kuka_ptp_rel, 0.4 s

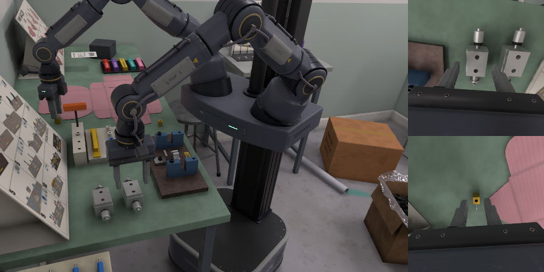R joints 11 51 -32 73 10 49 14, 516 -460 43, 0 0 -100, -76 -65 0, 30. L joints -22 64 -10 68 -13 55 89, 577 35 66, 0 0 -100, 90 -44 0, 60. Torso joints 537. Base. Camera 995 594 633, -67 -53 -52, -66 75 7

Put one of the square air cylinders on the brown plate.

L: PTP_REL {A1 1.29, A2 3.60, A3 -0.05, A4 -0.37, A5 0.21, A6 -3.62, A7 -0.28}
